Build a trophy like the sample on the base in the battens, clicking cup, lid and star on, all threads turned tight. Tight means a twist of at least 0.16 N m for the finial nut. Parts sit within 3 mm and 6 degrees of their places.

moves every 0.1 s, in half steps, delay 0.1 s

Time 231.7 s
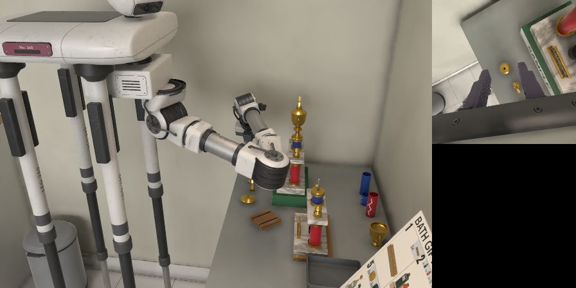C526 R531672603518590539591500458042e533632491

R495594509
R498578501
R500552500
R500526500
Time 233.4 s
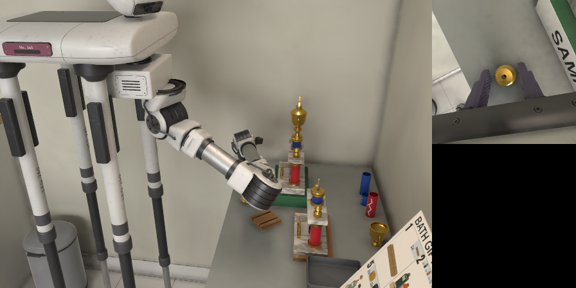C526 R530705605518590540591500458042e527648491

hold
R500500500
hold
hold
hold
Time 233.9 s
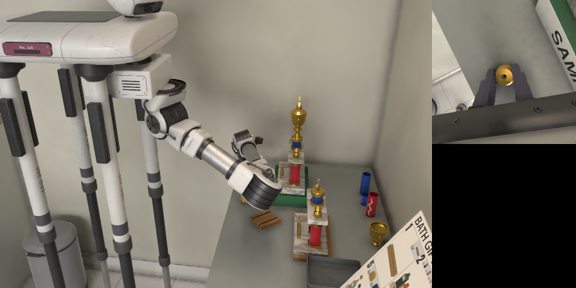C526 R530705605518590540591500458023e527648491

hold
hold
R502486499
R501464497
R503440488500502500500
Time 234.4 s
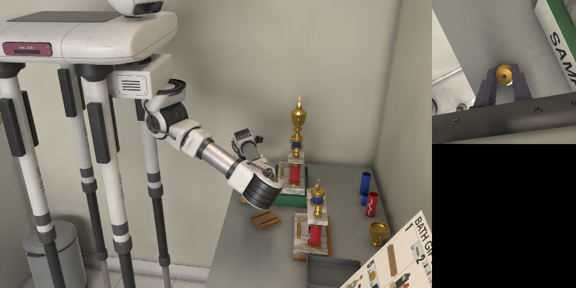C526 R530701605518590540591500458023e527646491

R512420473
R521418452500504500500
R528430433500506500500
R533442420500506500500
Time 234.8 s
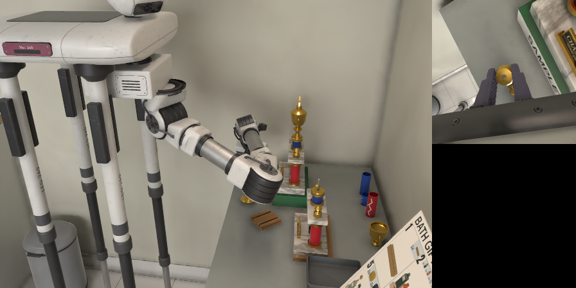C526 R534685595520590539590500455023e524636481

R537450414500506500500
R538454412500508500500
R538456412500508500500
R538456412498506501500
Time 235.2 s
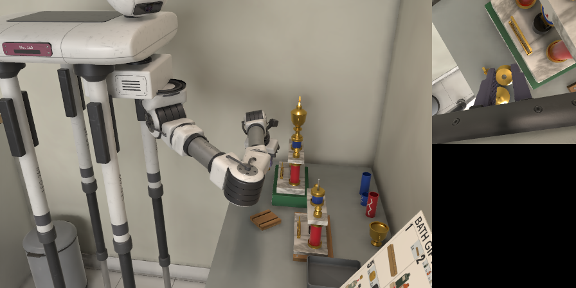C526 R542674576522590539587500451023e509627465

R538456412498508501500
R537456410500508500500e425484458
R537458410500508500500e427486462
R538458412500508500500e438480472
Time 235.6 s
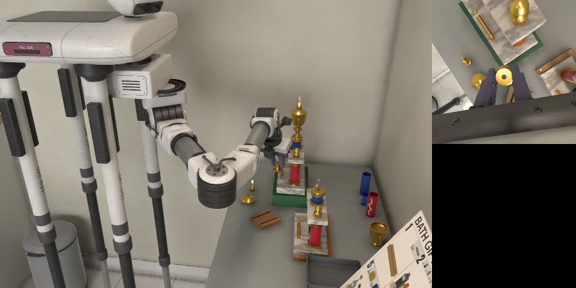C526 R550664556524590537584500446023e493622455

R538456412500506500500e446484480
R538456412500506500500
R538456412500508500500
R538456412498508501500
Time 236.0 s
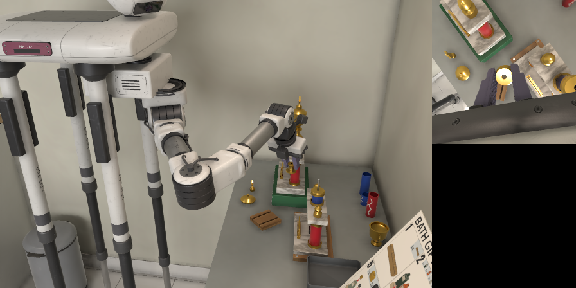C526 R559655536526590536581500442023e481618451

R537456410498508501500
R537460414499508498500
R534466418499506498500
R527482436500504500500
